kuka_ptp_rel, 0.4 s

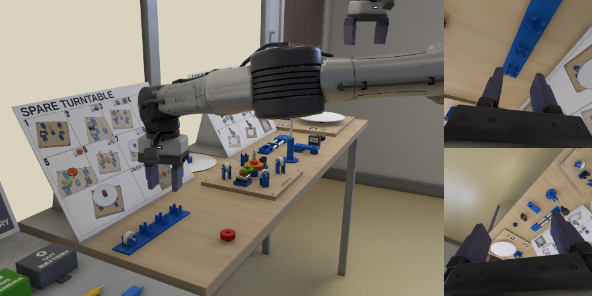R joints 115 -3 -94 63 -66 96 -113, 532 101 1175, 0 0 -100, 0 100 0, 94. L joints 57 89 -70 73 94 -77 -52, 371 728 894, 0 0 -100, 59 81 0, 44. Torso joints 287. Base. Camera -443 905 1217, 90 -34 -29, -36 -93 -1

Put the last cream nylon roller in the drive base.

L: PTP_REL {A1 -3.07, A2 2.35, A3 -1.92, A4 -11.19, A5 6.60, A6 2.48, A7 -24.22}
